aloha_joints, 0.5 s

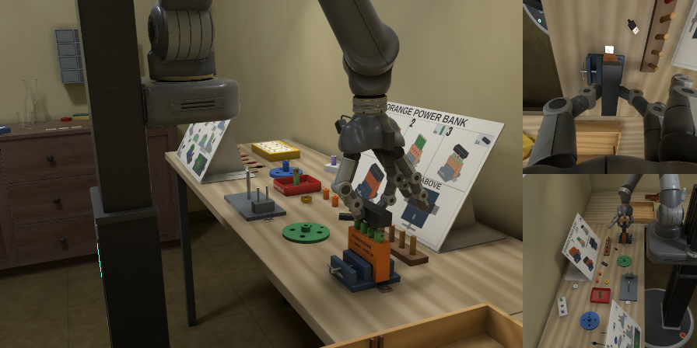R joints 84 38 34 126 -53 31 -24, 316 -343 945, 3 0 -100, 100 1 3, 22, tips 0 -23 175, 30 108 170, 0 22 177, -30 98 176. Torso joints 885. Camera -176 -1085 1259, 34 90 -27, 93 -36 -3
[1.472, 0.670, 0.587, 2.196, -0.919, 0.542, -0.417, 0.14, 0.000, -0.023, 0.175, 0.030, 0.108, 0.170, 0.000, 0.022, 0.177, -0.030, 0.098, 0.176, 0.885]

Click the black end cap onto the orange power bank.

[1.422, 0.714, 0.524, 2.187, -0.952, 0.487, -0.355, 0.05, 0.000, 0.004, 0.162, 0.030, 0.108, 0.170, 0.000, -0.020, 0.155, -0.030, 0.098, 0.176, 0.885]
